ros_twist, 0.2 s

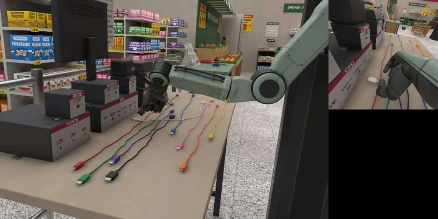R -8 -672 38, -7 -47 -88, -99 12 2, 13, tips 22 34 129, 23 79 130, 8 53 89, -13 48 80. Base. Camera 1003 -298 341, -93 -27 -25, -29 96 4

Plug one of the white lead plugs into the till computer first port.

twist: {linear: {x: 0.000, y: 0.000, z: 0.000}, angular: {x: 0.00, y: 0.00, z: 0.00}}
gripper: {position: 0.013}
thumb: {thumb_x: 0.000, thumb_y: 0.000, thumb_z: 0.000}
index: {index_x: 0.000, index_y: 0.000, index_z: 0.000}
middle: {middle_x: 0.000, middle_y: 0.000, middle_z: 0.000}
ring: {ring_x: 0.000, ring_y: 0.000, ring_z: 0.000}
cmd_vel: {linear: {x: 0.000, y: 0.000}, angular: {z: 0.00}}
